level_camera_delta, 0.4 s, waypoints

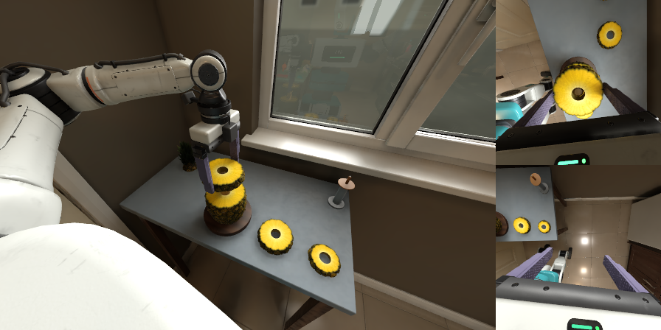R 417 111 43, 0 100 0, 84 0 -54, 128. L -70 322 345, 0 100 -1, 46 0 89, 118. Base. Head 33 40. Camera 524, 0 64 77, 100 0 0

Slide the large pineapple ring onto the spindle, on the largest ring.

R500500500 L500505500500500500498
